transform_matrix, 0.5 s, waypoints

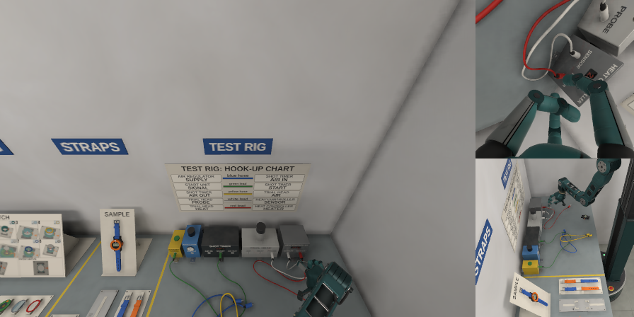R 448 -307 878, 72 0 -69, 69 0 72, 35, tips 0 29 107, 21 12 153, -21 12 153. Base. Head 0 33. Camera 119 0 1668, 84 0 -55, 0 -100 0
matrix: -0.003 0.692 0.721 0.448 1.000 0.000 0.004 -0.307 0.002 0.721 -0.692 0.878; gripper: 0.035; thumb: 0.000 0.029 0.107; index: 0.021 0.012 0.153; middle: -0.021 0.012 0.153
base: 0.000 0.000 0.000
head: -0.001 0.579

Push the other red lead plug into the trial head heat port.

matrix: 0.097 0.683 0.724 0.442 0.995 -0.060 -0.077 -0.310 -0.009 0.728 -0.686 0.878; gripper: 0.025; thumb: 0.000 -0.021 0.135; index: 0.020 0.012 0.136; middle: -0.020 0.011 0.136
